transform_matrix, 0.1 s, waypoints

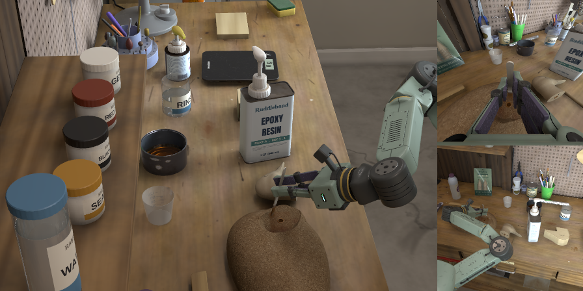R 753 -84 1047, 72 -53 -46, -59 -80 0, 8. Base. Camera 952 1031 1980, -5 -80 -59, -100 7 0
matrix: 0.366 -0.594 0.716 0.753 -0.270 -0.804 -0.529 -0.084 0.890 0.000 -0.455 1.047; gripper: 0.008
base: 0.000 0.000 0.000

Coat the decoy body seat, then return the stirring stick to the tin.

matrix: 0.367 -0.596 0.714 0.755 -0.273 -0.803 -0.530 -0.068 0.889 -0.001 -0.457 1.047; gripper: 0.000
base: 0.001 0.000 0.000
